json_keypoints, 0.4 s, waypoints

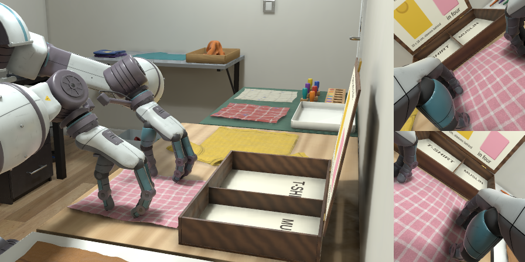R 644 -110 25, -1 0 -100, 100 1 -1, 45, tips 21 25 153, 30 90 154, 6 90 154. L 661 87 27, 0 0 -100, -99 12 0, 45, tips 22 -25 153, 30 -90 155, 6 -90 154. Base. Camera 1055 -945 438, -28 92 -27, 96 29 0
{"right": {"points": [644.8, -110.2, 145.1, 611.5, -110.3, 25.4, 676.1, -109.9, 24.8], "thumb": [21.4, 25.4, 153.2], "index": [29.7, 90.4, 154.3], "middle": [5.9, 90.5, 154.4]}, "left": {"points": [660.6, 86.9, 146.9, 628.9, 91.4, 26.8, 693.1, 83.4, 27.0], "thumb": [21.5, -25.3, 153.1], "index": [29.6, -90.4, 154.6], "middle": [6.0, -90.4, 154.4]}, "base": [0.0, 0.0, 0.000]}

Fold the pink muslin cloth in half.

{"right": {"points": [644.7, -110.1, 140.5, 611.5, -110.3, 20.7, 676.4, -109.8, 20.3], "thumb": [21.5, 25.7, 153.4], "index": [29.7, 90.2, 154.8], "middle": [5.9, 90.4, 154.5]}, "left": {"points": [660.2, 86.6, 142.1, 628.4, 91.3, 22.0, 693.1, 83.2, 22.2], "thumb": [21.2, -25.3, 153.3], "index": [29.6, -90.3, 154.8], "middle": [6.0, -90.3, 154.4]}, "base": [0.3, -0.3, 0.000]}
